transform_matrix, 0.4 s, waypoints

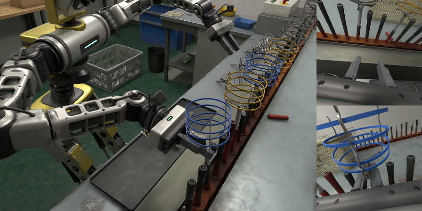R 599 -316 301, 96 -25 -13, -26 -97 -3, 11. L 588 271 296, 73 -27 -63, -37 -93 -3, 40. Base. Camera 616 -706 682, -27 77 -58, 94 34 2
right matrix: 0.121 -0.256 0.959 0.599 -0.064 -0.966 -0.250 -0.316 0.991 -0.031 -0.133 0.301; gripper: 0.011
left matrix: 0.573 -0.374 0.729 0.588 -0.259 -0.927 -0.272 0.271 0.778 -0.033 -0.628 0.296; gripper: 0.040
base: 0.000 0.000 0.000

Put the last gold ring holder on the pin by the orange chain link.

right matrix: 0.122 -0.256 0.959 0.589 -0.063 -0.966 -0.250 -0.313 0.990 -0.030 -0.134 0.300; gripper: 0.026
